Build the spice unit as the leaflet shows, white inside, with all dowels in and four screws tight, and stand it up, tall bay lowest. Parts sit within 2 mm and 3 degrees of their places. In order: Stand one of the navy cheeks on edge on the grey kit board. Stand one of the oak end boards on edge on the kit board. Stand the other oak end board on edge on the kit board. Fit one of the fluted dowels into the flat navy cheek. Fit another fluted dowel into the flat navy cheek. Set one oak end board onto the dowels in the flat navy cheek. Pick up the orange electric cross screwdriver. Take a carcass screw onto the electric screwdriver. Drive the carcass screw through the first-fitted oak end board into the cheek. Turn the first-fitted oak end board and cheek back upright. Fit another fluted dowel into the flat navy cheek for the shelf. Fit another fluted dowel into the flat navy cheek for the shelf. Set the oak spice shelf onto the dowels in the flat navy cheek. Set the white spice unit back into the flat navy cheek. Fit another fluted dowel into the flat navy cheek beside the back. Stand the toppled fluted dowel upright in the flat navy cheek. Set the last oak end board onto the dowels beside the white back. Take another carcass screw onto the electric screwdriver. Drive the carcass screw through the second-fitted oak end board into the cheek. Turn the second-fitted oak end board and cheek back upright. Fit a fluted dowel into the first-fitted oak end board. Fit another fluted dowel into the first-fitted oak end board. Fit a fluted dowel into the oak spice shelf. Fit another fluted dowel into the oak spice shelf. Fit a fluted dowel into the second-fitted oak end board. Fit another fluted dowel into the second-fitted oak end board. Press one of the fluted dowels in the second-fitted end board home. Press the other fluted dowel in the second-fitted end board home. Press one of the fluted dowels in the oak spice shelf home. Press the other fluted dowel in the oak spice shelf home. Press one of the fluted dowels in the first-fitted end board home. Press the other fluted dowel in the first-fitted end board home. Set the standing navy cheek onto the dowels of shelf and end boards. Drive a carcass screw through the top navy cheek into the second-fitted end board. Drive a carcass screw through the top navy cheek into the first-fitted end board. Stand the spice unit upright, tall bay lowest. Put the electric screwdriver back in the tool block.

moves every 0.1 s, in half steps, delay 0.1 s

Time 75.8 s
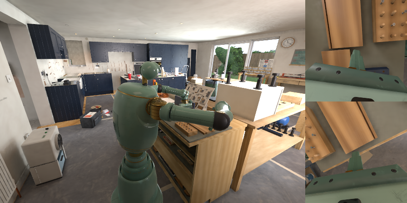C519 R610632464487595530599509515000e579571387 L580631520513595471401509486000e518576583

R498540498 L502542498502498500500
R498540500 L500544498
R498532502e504504506 L500532496500498500500
R498520504e504500506 L502522496
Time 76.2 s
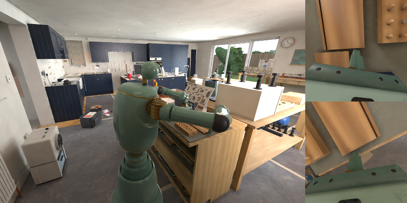C519 R610640464487595529599509514000e579574388 L581639520513595472402509485000e519581582

R498510504 L502512496
R498504502
R498502502 L498502496
hold
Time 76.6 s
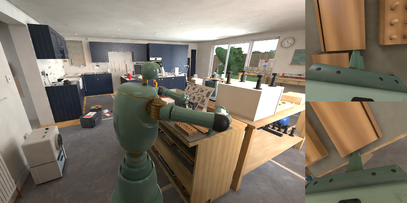C519 R609641464487595529599509514000e579574388 L581641519513595471402509484000e519582581

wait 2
R498502502 L500504498
R498502504 L500504496
R496502506 L502504494
L502502494
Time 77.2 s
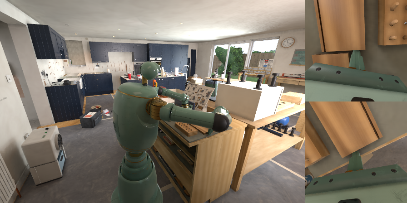C519 R609641465487595528599509514000e579574389 L581641519513595472402509484000e519582581

R498498504 L502498494
R498492504 L502492494
R496482506 L502482496
R496472506 L502470496
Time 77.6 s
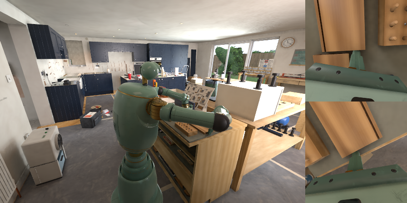C519 R609640464488595528599509514000e579574389 L582640519513595472402509484000e520582581

R499464508 L502464496
R501460508 L506460496
R507458513 L514458501
R515454515 L520456503
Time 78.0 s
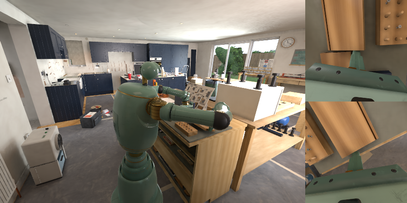C519 R610633465488595528599509514000e579571389 L582633519513595472402509484000e520577581

R523458520 L528458508
R529462522 L533462510
R532466522 L537466511
R531472522 L535474511
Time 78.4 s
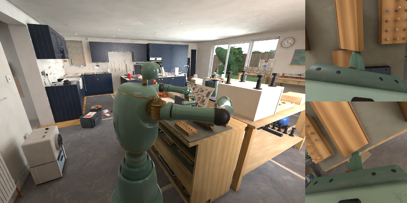C519 R616624467487595528599509514000e581567393 L588624522513595472402509484000e522572579

R521482518 L526482506
R511490513 L516490501
hold
hold
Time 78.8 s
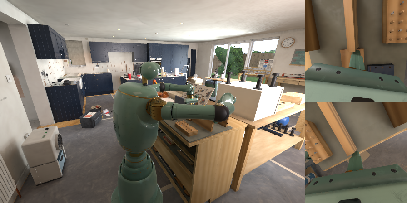C519 R621619470487595528599509514000e583566398 L594620524512595472402508484000e524571576

hold
hold
R497502508 L502500494
R501504510 L506500496
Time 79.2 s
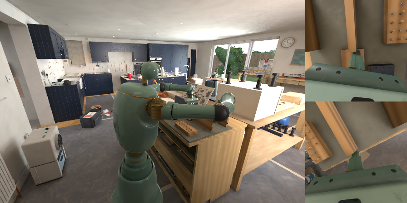C519 R622619470487595528599509514000e583566399 L594620524513595472402509484000e524571576

R503506510 L508502497
R503508510 L508506497
R497506508 L504506496
R492504505 L498504494
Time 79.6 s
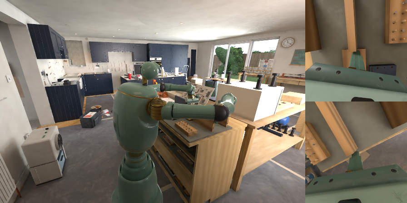C519 R623621471487595528599509514000e584566400 L595620525513595472402508484000e525571575

L497502492
R494502506
hold
hold
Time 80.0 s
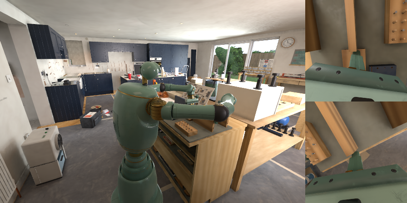C519 R623621471488595528599509513000e584567400 L595621525513595472402509484000e525571575

hold
R496500504 L498502496
R496498500 L496500500
R498488496 L496490504
R503474492 L495476508
R503458488500502500500 L493462510
